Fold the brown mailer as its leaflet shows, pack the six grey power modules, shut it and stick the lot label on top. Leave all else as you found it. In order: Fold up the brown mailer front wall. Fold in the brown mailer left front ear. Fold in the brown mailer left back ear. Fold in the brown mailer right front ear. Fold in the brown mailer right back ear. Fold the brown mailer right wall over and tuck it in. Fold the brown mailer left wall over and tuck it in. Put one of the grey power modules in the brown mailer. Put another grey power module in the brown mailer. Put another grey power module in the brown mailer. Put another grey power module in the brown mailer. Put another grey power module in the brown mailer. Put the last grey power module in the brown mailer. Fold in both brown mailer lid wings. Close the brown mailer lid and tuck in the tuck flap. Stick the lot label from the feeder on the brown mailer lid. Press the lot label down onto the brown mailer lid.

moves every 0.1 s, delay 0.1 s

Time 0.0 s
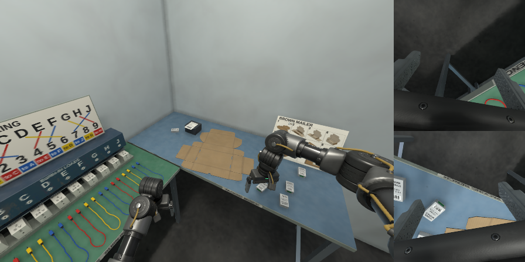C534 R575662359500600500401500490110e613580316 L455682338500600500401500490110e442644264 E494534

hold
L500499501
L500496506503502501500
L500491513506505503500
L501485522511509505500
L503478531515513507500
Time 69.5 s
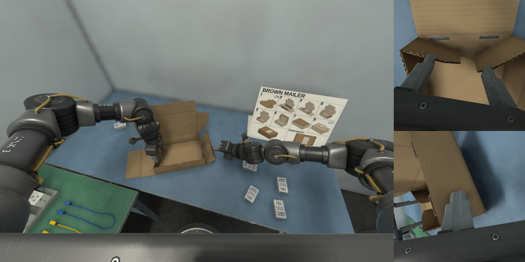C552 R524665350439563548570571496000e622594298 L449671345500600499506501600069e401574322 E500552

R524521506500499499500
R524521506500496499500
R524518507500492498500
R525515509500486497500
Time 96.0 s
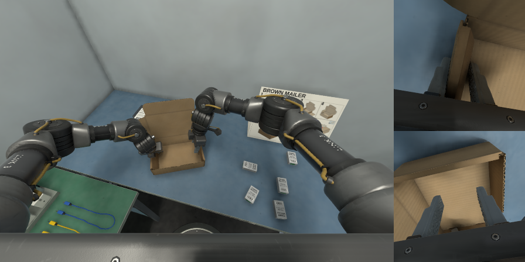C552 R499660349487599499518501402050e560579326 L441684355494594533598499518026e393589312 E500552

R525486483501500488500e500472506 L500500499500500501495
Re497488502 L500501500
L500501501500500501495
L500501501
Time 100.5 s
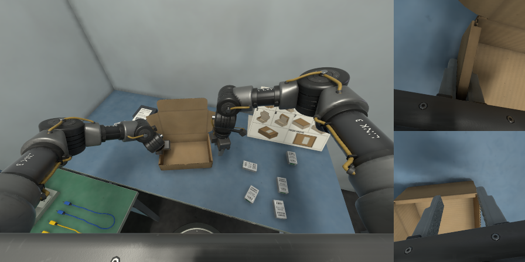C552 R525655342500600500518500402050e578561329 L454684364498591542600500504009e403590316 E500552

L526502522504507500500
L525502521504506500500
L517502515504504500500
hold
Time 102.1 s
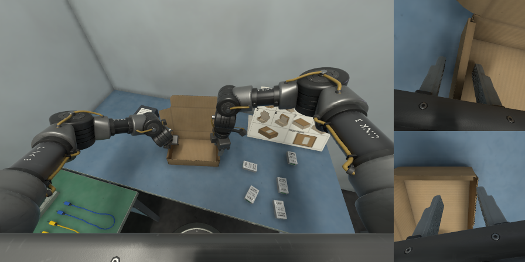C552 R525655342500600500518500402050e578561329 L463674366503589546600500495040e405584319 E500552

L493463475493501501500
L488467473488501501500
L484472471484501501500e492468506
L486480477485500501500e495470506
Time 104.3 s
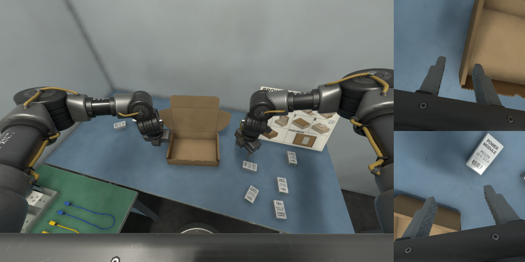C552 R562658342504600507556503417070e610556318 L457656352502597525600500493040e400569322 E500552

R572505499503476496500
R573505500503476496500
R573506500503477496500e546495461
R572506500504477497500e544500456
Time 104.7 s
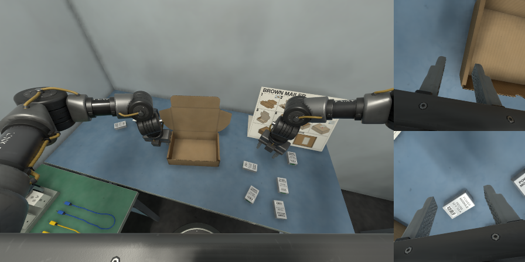C552 R587660342506599512578503437070e626556308 L457656352502597525600500493040e400569322 E500552

R571505500504476497500e541504453 L499500500
R572505499504476496500
R568504500504477496500e529506457
R545503499502485497500
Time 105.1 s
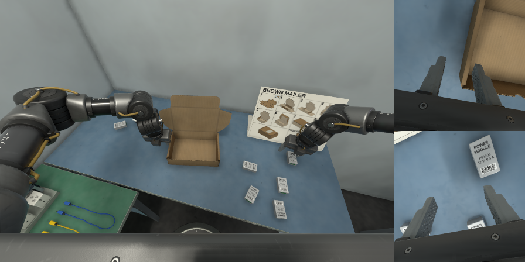C552 R620662342506598520595501469070e645557286 L457656352502597525600500493040e400569322 E500552

R518501499501494499500
hold
hold
hold
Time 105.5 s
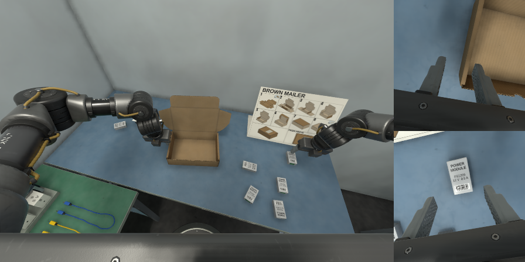C552 R628663342505598522598500478070e646557283 L457656352502597525600500493040e400569322 E500552

hold
R502520499
R502539499
R502547500
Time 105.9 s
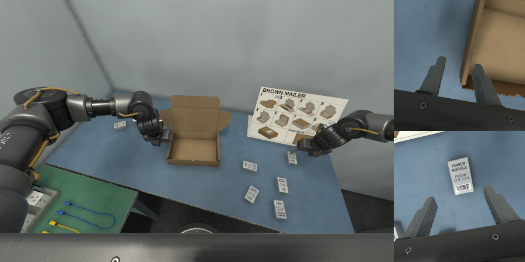C552 R628668342505598521598500478070e645562285 L457656352502597525600500493040e400570322 E500552

R501540503
R501533504
R501526504
R501516503
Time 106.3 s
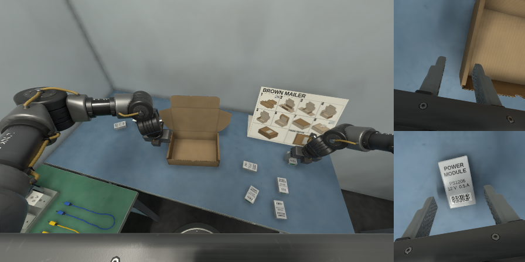C552 R629683342505598521598500478070e640570289 L457656352502597525600500493040e400569322 E500552

hold
hold
hold
hold
hold
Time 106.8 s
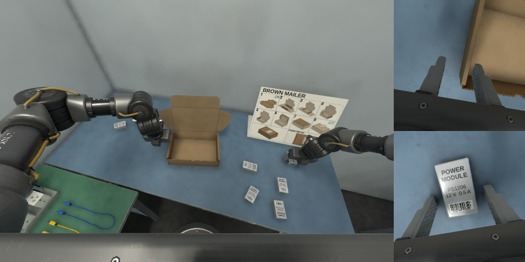C552 R629686343505598522598500478070e640571289 L457656352502597525600500493040e400569322 E500552

hold
R500499500
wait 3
R500500500500500500493
hold
hold
R500500500500500500504
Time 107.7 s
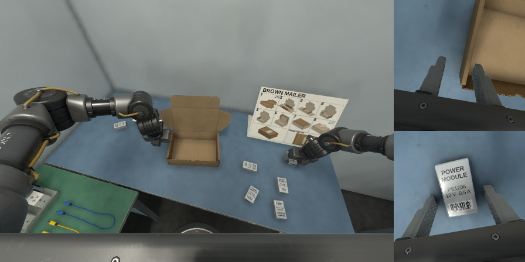C552 R629686343505598522598500478063e640571289 L457656352502597525600500493040e400569322 E500552

R500500500500500500493
hold
hold
R500499500500500500493
hold
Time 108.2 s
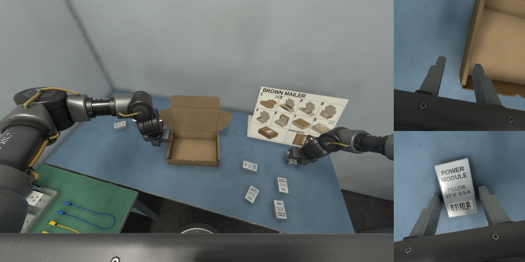C552 R629686343505598522598500478056e640571289 L457656352502597525600500493040e400569322 E500552

R500500500500500500493
hold
R500500499500500500493
hold
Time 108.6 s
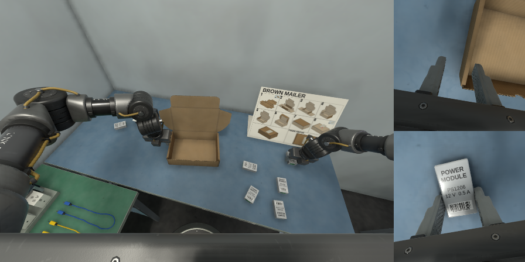C552 R629686343505598522598500478042e640571289 L457656352502597525600500493040e400569322 E500552

hold
hold
R500499500500500500493
R500499500500500500504
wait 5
R498478495 L482502488496501500500e486490496
R496456490 L464505476492502501500e471487490
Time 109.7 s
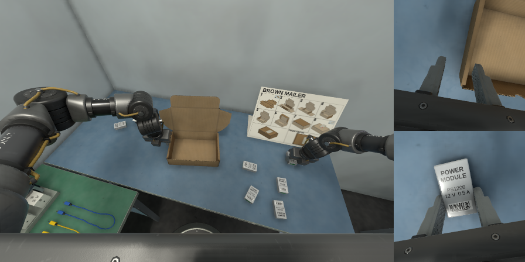C552 R629686343505598521598500478042e641570288 L457656351502597525600500493040e399568322 E500552

R492441488 L451506468489503501500e461491483
R484443488 L451507467489503501500e461497480
R464458495500499500500e501479502 L452506468489504501500
R445476503499498500500e487489523 L456506471490503501500
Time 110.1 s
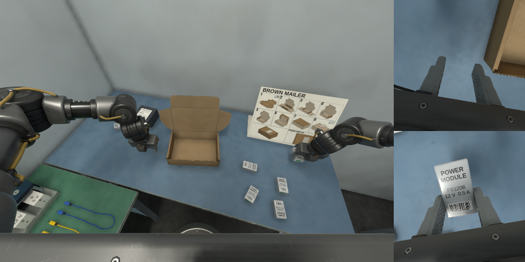C552 R625664339505597522598500478042e647558283 L439658340501599511599500489040e383566315 E500552

R432492508499497500500e473499540 L473504483493502501500
R428497510499497500500e467502545 L488503494
R427500509500497500500e461503547
R427499510500497500500
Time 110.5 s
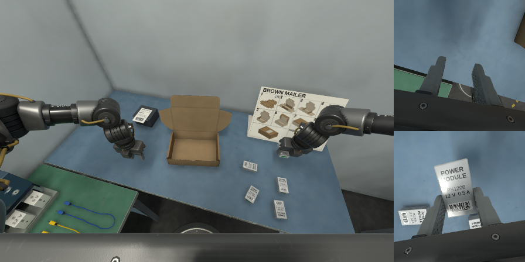C552 R598660341504598522598500482042e635558299 L429660333500600503599500486040e378565310 E500552

R428500508500497500500 L501500499
R426499510500497500500
R426499510500497500500
R427499510500497500500e438504535
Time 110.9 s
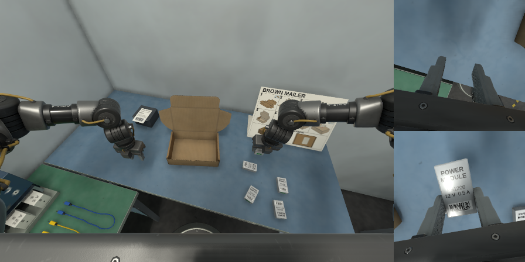C552 R572660345504598522599500485042e619560313 L429660333500600503599500486040e378565311 E500552

R428499509500497500500e436504530
R428499509500497500500e433505525
R427499509500497500500e432504520
R428499509500497500500
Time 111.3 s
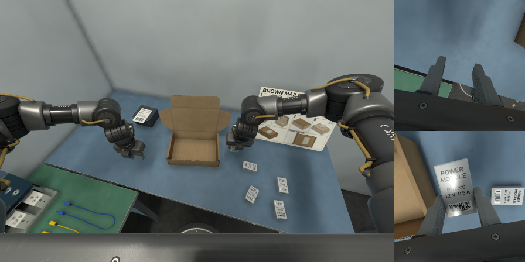C552 R543660349503598522599499489042e593562325 L429660333500600503599500486040e378565311 E500552

R428499510501497501500
R428499509501497501500
R428499509501497500500
R433499508
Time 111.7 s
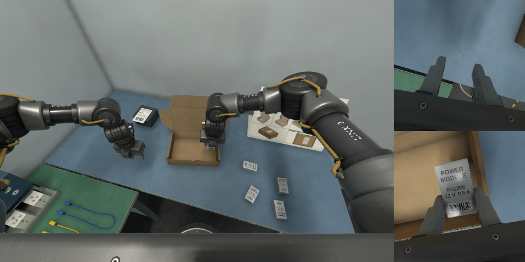C552 R514660353502598522600500493042e566564329 L429660333500600503599500486040e378565311 E500552

R456499505
R483499502
R500499501500499501500
hold
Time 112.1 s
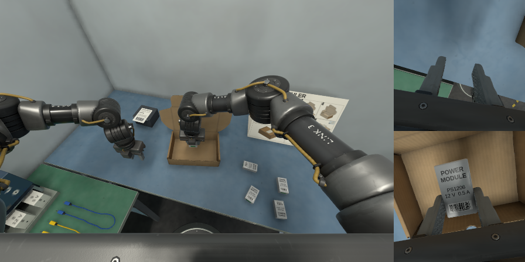C552 R495660355502597522600499495042e548566327 L430660333500600503599500486040e379565311 E500552

hold
hold
hold
hold
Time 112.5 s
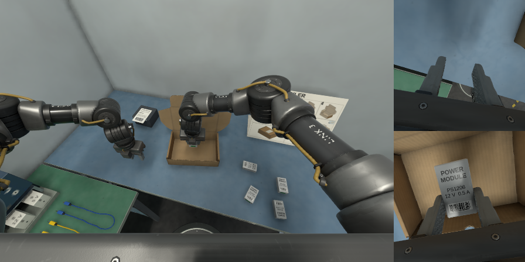C552 R495660355501598522600500496042e547566328 L429659333500600503599500486040e378565311 E500552

R500500500 L499500500
hold
hold
hold
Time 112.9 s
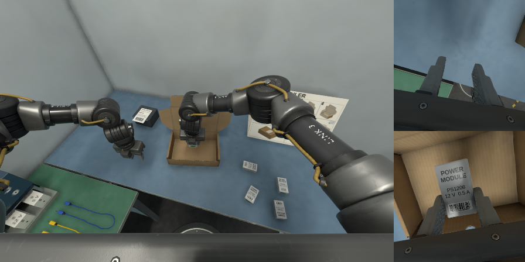C552 R495660355501598522600500496042e547566327 L429660333500600503599500486040e378565310 E500552

R500516510
R501532520
R502539523
R501535519501500500500
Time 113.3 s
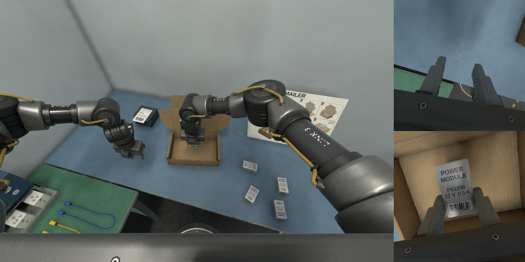C552 R495668360501598521600500496042e543572325 L429660333500600503599500486040e378565311 E500552

R500530513
R499526507
R500524506
R500522505
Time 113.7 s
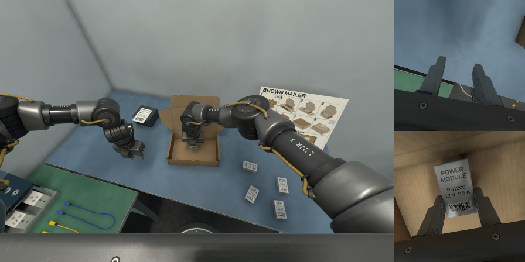C552 R495680365502598522600499496042e538581321 L429660333500600503599500486040e378565310 E500552

R501514503
R500505501
hold
hold
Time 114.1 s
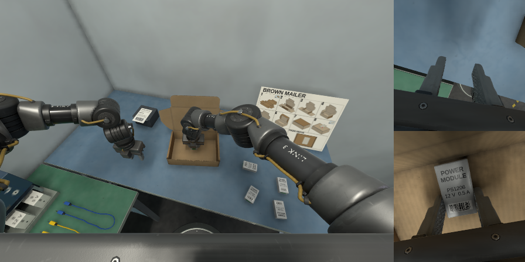C552 R496685366501598522600500496042e536584319 L429660333500600503599500486040e378565310 E500552

hold
R500500500
R500500500500500500514
R500500500500500500510
hold
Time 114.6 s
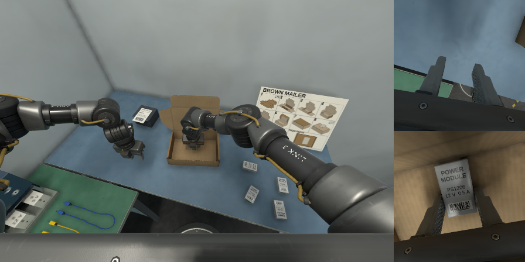C552 R495685366501598522600500496056e535584319 L429660333500600503599500486040e378565310 E500552

hold
hold
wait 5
R501500499
hold
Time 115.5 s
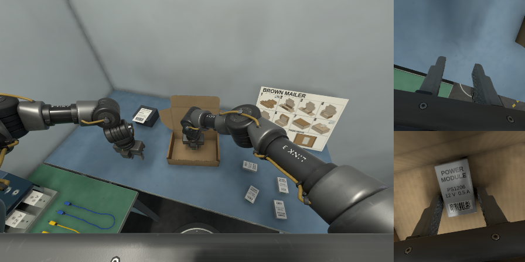C552 R495685366501598522600500496052e535584319 L429660333500600503599500486040e378565310 E500552

R501500500
hold
hold
hold
R500481495500500500519
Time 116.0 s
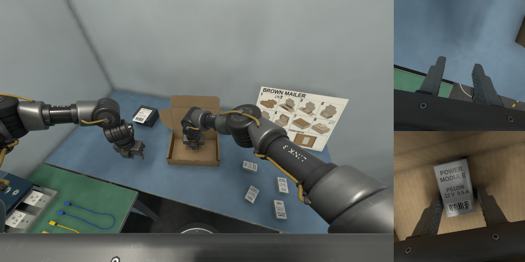C552 R496685366501598522600500496052e536584320 L429660333500600503599500486040e378565310 E500552

R500462489e520469517
R500450482e525460519
R502452474499503500500
R515459470497515502500
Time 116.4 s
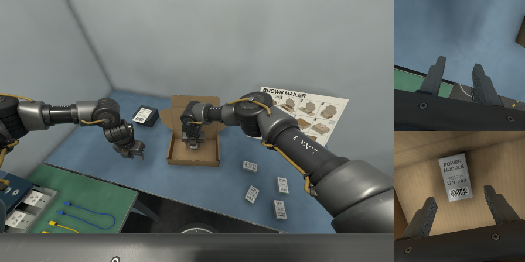C552 R496673362501597523600500496071e542574325 L429660333500600503599500486040e378565310 E500552

R531471471494528504500
R545486477492539505500e544491507
R552496483491545505500e545494504
R555501486491548505500e547494502
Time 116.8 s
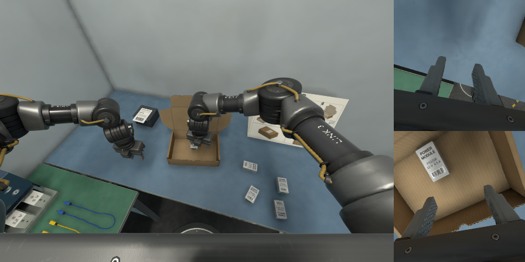C552 R506660351503599516593503463071e558567329 L429660333500600503599500486040e378565311 E500552

R555502485492549504500e552499498
R559502484494549502500e554497495
R562503483496548499500e549498493
R567503483498545494500e542491493
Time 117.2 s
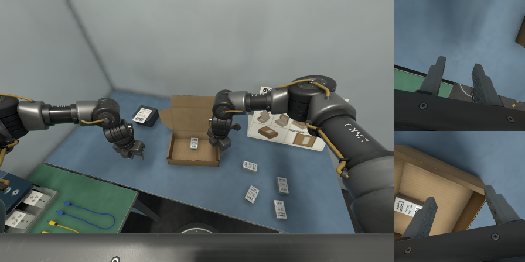C552 R531661345504600503542501409071e583565327 L429660333500600503599500486040e378565310 E500552

R567503483499543490500e534489493
R568502483500541488500e528485494
R562502484500538488500e525491493
R541502488500525491500
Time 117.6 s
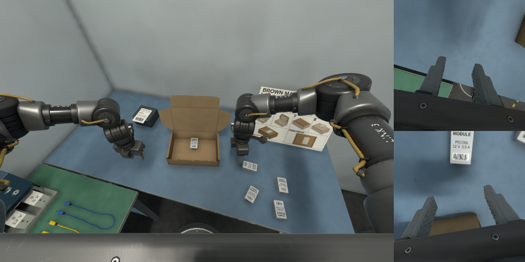C552 R558663338516599496484499401071e596561324 L429660333500600503599500486040e378565310 E500552

R517501495
hold
R499499500
hold
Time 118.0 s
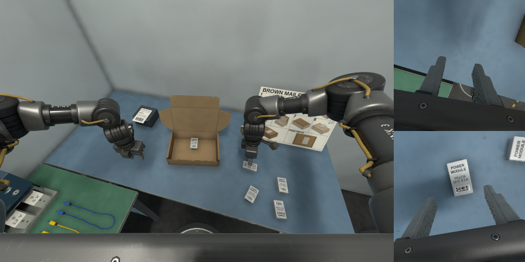C552 R565663336521598493469500405071e597561324 L429660333500600503599500486040e378565310 E500552

hold
R499520501
R498539501
R499546500
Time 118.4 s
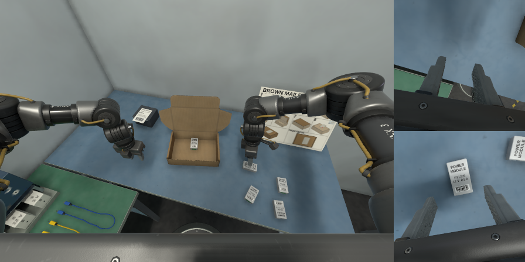C552 R565665336521598493469500405071e596563324 L429660333500600503599500486040e378565311 E500552

R500540500
R503534499
R505528497
R504516498e498508498
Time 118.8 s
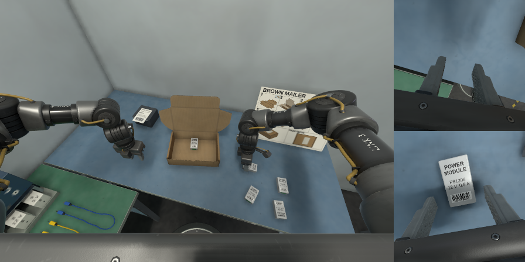C552 R565682336521597493469500405071e593575323 L429660333500600503599500486040e378565310 E500552

R501506499
hold
hold
hold
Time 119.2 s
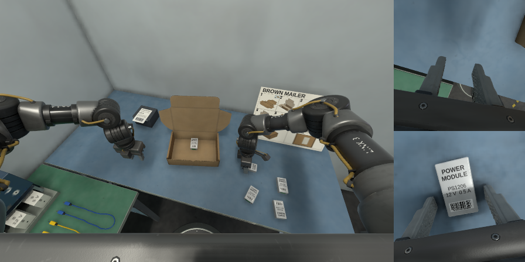C552 R566686335521597493469500405071e592577322 L429660333500600503599500486040e378565310 E500552

R501500500500500500493
hold
hold
R500499500500500500504
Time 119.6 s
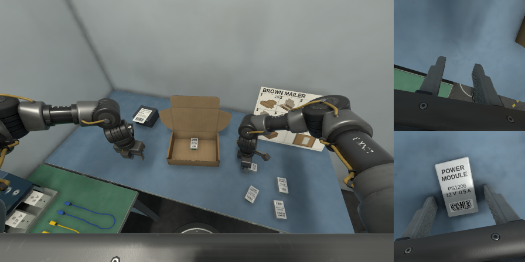C552 R566686336521597493469500405065e592577322 L429660333500600503599500486040e378565310 E500552

R500499500500500500493
hold
hold
R500500500500500500493
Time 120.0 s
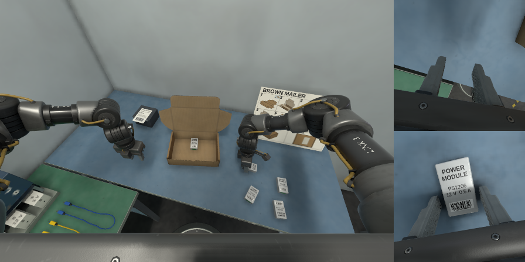C552 R566686336521597493469500405057e592577322 L429660333500600503599500486040e378565310 E500552

hold
R499500499500500500493
hold
R500500500500500500493
